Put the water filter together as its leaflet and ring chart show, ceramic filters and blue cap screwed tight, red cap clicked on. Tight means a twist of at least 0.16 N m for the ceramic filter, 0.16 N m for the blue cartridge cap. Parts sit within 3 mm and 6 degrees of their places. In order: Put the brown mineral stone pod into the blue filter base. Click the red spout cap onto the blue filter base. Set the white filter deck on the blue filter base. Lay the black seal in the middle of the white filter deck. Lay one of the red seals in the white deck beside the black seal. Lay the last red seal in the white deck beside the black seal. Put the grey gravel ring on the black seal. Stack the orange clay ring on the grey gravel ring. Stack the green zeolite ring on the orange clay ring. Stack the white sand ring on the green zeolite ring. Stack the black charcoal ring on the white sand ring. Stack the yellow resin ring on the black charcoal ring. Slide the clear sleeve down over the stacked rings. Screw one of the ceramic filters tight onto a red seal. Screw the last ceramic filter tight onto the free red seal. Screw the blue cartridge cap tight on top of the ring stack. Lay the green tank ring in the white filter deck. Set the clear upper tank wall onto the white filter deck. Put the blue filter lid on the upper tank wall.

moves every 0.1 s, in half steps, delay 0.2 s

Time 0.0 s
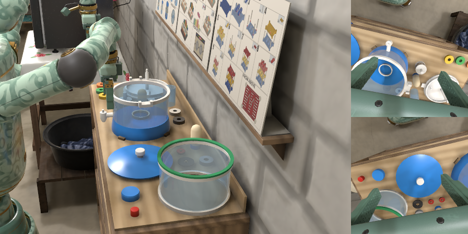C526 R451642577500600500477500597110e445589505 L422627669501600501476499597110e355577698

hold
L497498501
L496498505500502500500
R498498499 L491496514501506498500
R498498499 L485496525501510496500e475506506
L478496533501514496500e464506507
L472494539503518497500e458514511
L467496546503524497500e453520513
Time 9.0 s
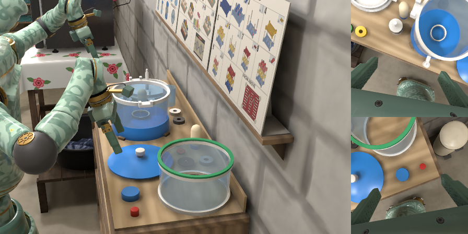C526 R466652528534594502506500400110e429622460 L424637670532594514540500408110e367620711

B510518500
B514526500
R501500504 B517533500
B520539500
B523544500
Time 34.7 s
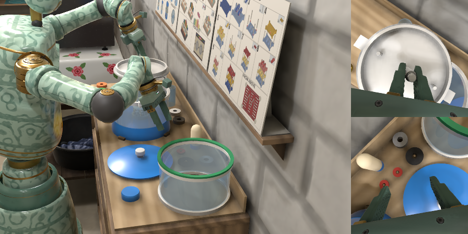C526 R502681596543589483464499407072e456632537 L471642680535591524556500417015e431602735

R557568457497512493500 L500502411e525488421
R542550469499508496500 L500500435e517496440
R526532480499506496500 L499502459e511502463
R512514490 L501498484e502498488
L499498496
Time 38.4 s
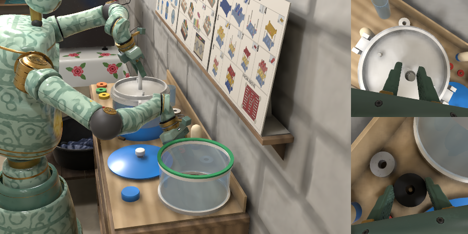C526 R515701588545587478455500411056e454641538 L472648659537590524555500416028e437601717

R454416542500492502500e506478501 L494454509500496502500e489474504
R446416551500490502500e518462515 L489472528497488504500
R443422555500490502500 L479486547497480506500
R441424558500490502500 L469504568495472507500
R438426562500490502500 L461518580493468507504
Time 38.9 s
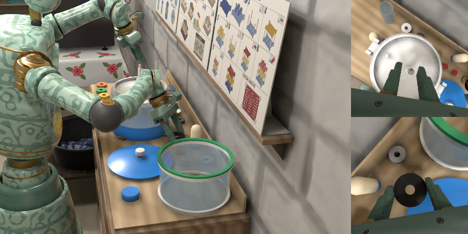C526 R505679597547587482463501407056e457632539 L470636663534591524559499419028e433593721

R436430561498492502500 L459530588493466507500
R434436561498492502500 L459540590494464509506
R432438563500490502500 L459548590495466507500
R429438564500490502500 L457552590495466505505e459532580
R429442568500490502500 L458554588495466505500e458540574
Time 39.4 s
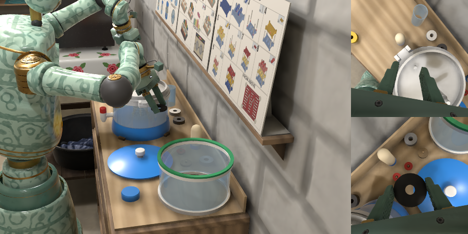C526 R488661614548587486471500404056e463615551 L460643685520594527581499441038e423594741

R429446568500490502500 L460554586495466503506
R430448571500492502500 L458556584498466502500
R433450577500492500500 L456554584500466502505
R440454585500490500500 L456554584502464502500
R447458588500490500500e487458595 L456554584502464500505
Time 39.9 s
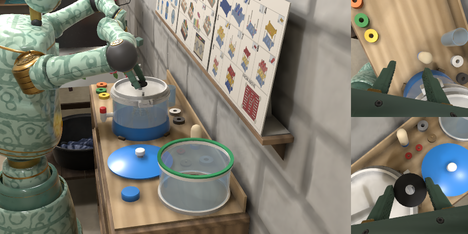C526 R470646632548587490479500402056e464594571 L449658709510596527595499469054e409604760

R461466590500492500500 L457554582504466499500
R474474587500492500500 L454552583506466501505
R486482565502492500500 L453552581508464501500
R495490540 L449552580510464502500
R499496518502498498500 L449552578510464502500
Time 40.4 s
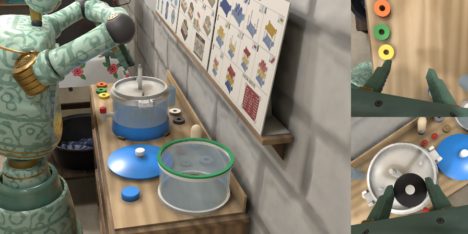C526 R459637655549587493487499401056e460586593 L437673732500595531600500502064e391614772

L449552578510464502500
L447552578508464501500
L447552578508464501500
L450548572508466503500
L456542563506470503500
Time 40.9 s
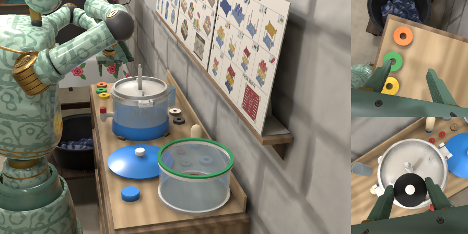C526 R459636659550587495489500401056e459587595 L421689755485592536592500539064e372623777

L467530545504478501500
L479518527504486501500
L490508512
hold
R500498500
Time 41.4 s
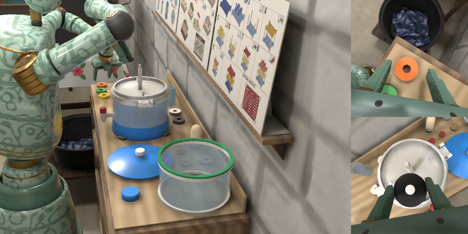C526 R459636659550587495489500401056e459586595 L413697766477590536584500555064e364626778

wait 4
L500498498
hold
hold
hold
R513500496
R527502495
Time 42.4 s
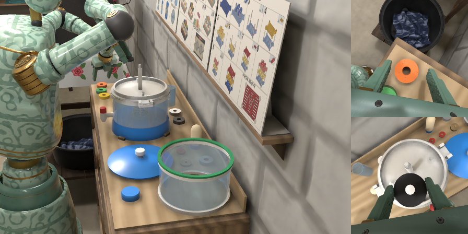C526 R459636659550587495489500401056e459586595 L413697766477590536584500554064e365625778

R544502494
R552502493
R544506494
R530510493
R515514497
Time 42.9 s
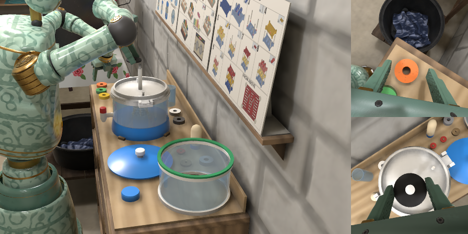C526 R469637658549587494489500401056e463592591 L413697766477590536584500554064e365625778

R504518499e509524504
R498522500e509520504
R498520500e506516501
R498520500
R498522500
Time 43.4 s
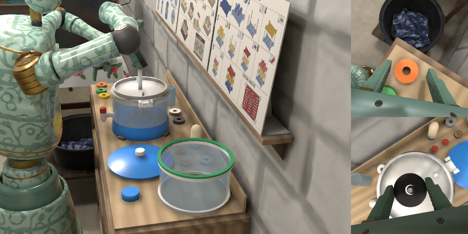C526 R472642657550587495489500401056e465597591 L413697766477590536584500554064e365626778

R500536500
R500552500
R498562500
R498564498
R498554498
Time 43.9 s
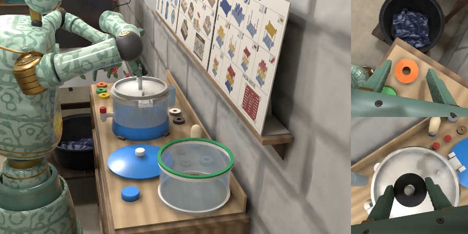C526 R472654657550587494489500401056e467605592 L413697766477590536584500554064e364626778

R500538500
R498526500e504526503
R498514500500500500514
R498504500500500500511
R500500500
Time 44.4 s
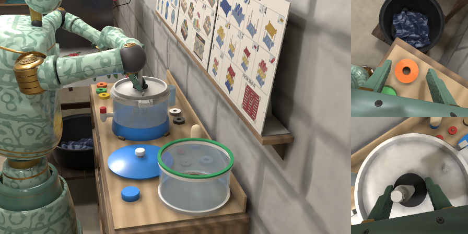C526 R472664657549587494489500401056e469613592 L413697766477590536584500555064e365625778

hold
hold
hold
R498484500
R498466500
R498442500
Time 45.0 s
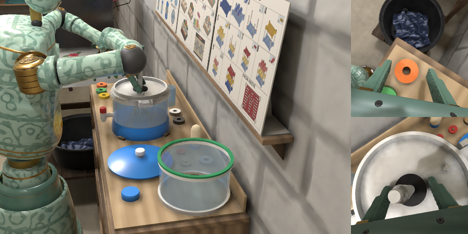C526 R472664657549587494489500401067e469612592 L413697766477590536584500554064e365626778

R500424498
R500416498
R500420498e485448495
R503436494500502500500e487464494
R508460487500506502500
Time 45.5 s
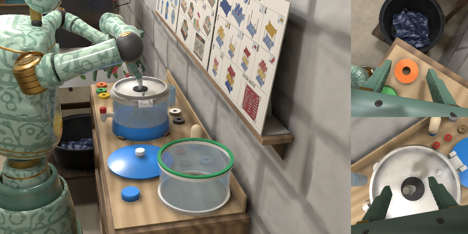C526 R472646657550587495489500401067e465598591 L413697766477590536584500555064e365625778

R522492467501514504500
R536518448501522506497
R549538434501528506500
R556552427502530509495
R558562427502530509500
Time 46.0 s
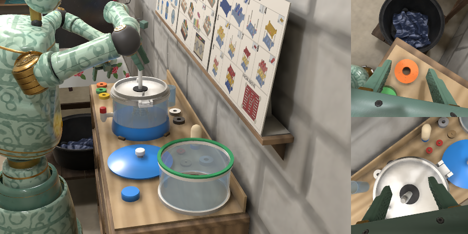C526 R478642649545588489476500403064e466598582 L413697766477590536584500554064e365625778

R556566429502528509495e510560443
R551570432502528509500e507564448
R548574438504530509494
R545582443506532509500
R542586449506532509500
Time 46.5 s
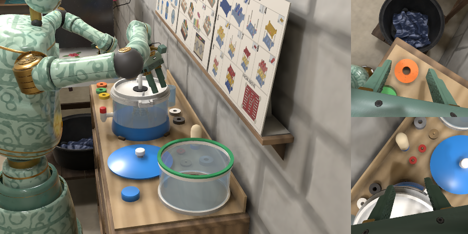C526 R494662628532593480448500415048e468613567 L413697766477590536584500554064e365625778

R538592456507534507500
R536594468509534508500
R531594485507534505500
R527588499506532503497
R519564509504522501500
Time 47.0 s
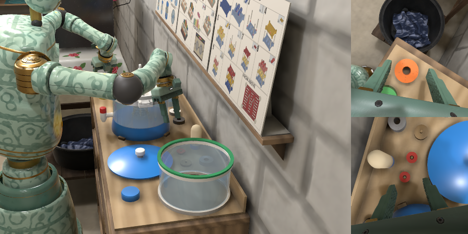C526 R504685618518596479426499433048e468630563 L413697766477590536584500554064e364625778

R510538512502512498500
R502516509502506498500
hold
R500498502
hold
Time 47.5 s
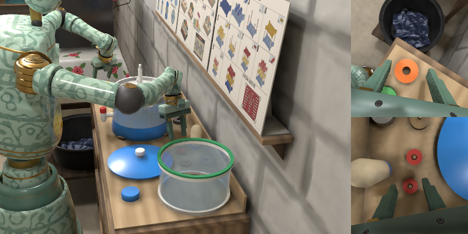C526 R507698619514597478417500445045e468636567 L413697766477590536584500554064e365625778

hold
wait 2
R500510500
R500520500498500500500
R500528498
R500528498
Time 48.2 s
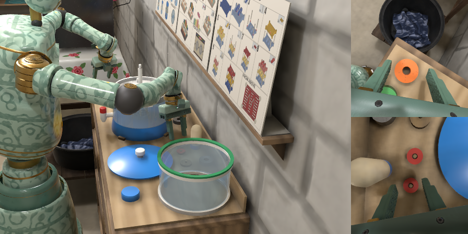C526 R507699620514597479417500445045e468637567 L413697766477590536584500554064e365625778

R500522500
R500514500
R498506500
hold
hold
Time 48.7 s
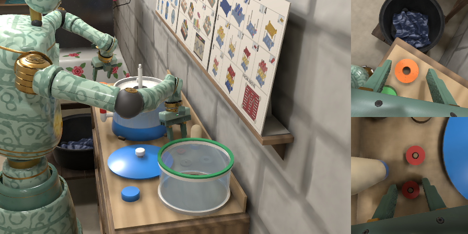C526 R508705619514596478417500445045e467640568 L413697766477590536584500554064e365625778

R500498500500500500480
hold
hold
hold
hold
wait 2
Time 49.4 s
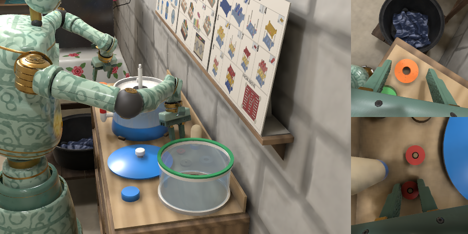C526 R508705619514596478417500445029e467640568 L413697766477590536584500554064e365625778

hold
R498488500
R498474500
R496450497
R489428494
R480410488500502500500
R470402484
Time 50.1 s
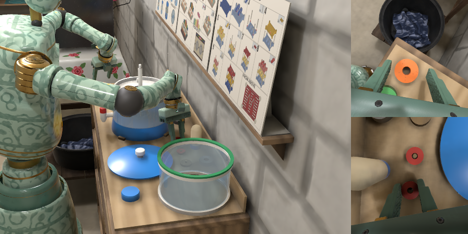C526 R507697619515596478417500445029e468634566 L413697766477590536584500554064e365625778

R458400486500502502500
R449402489
R440408495498504502500
R430414505
R421428520499504504500
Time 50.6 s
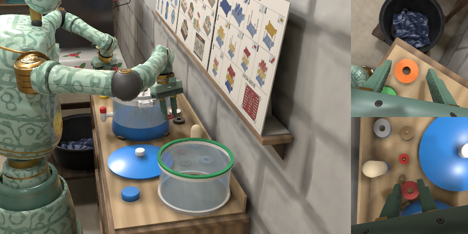C526 R497672616515597479416501446029e466616559 L413697766477590536584500555064e365625778

R417444534
R414460547500504502500
R412472561502506502500
R414482570e502466567
R419488577502504502500
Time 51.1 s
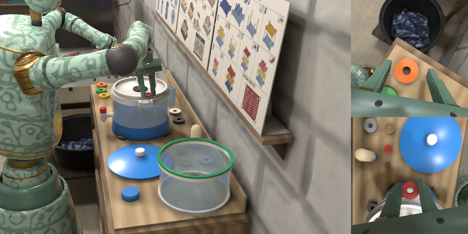C526 R476656625514597478414501449029e464599566 L413697766477590536584500555064e365625778

R428494584502506502500
R436498592502506502500
R454500597502506502500
R474502599502506500500
R498506601502506500500e487516595
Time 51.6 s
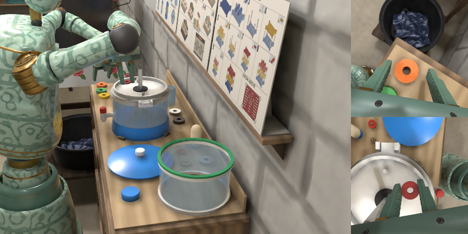C526 R457654647512597478412500453029e463592591 L413697766477590536584500554064e365625778

R520508601500508500500
R534512594500508498500
R538514582500506498500
R532512559
R522508537500502498500
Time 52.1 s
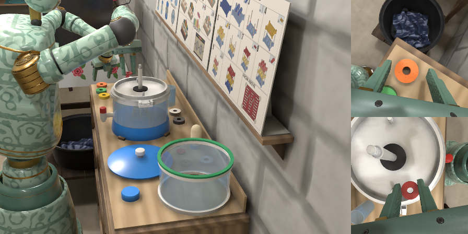C526 R460656673510597476409499459029e457597616 L413697766477590536584500554064e365625778

R509504518
hold
R500500500
hold
R500500498
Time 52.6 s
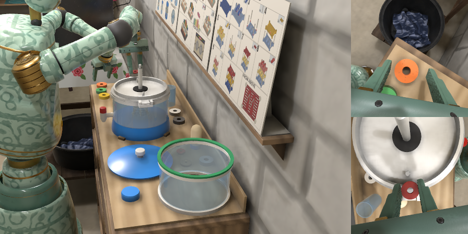C526 R464657680510596475408500460029e455600621 L413697766477590536584500554064e365625778

R504502489
R508504477
R511504472
R511506472
R508510481
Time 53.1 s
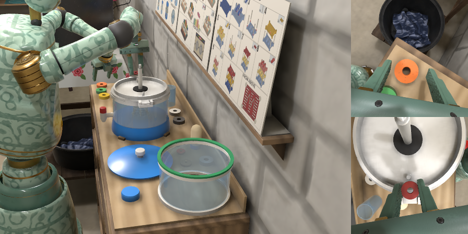C526 R466658677510596476408500460029e458600617 L413697766477590536584500554064e365625778

R504512491
R498512498
R498512500
R500512500
R500512500
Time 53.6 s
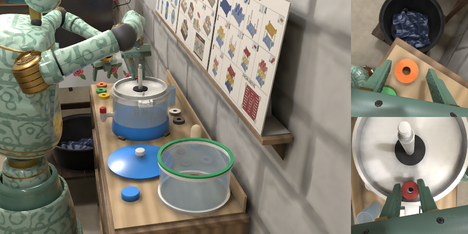C526 R467661673510596475408499460029e460602615 L413697766477590536584500554064e365625778

R498510498
R498508498
R500506500
R500506500502500500515
R500504500502500500512
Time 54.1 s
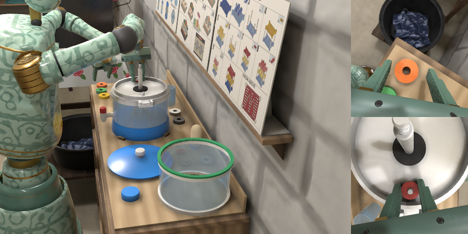C526 R467664673510596475408499460029e460603615 L413697766477590536584500554064e365625778

R498500500500500500500
hold
hold
hold
R500488500
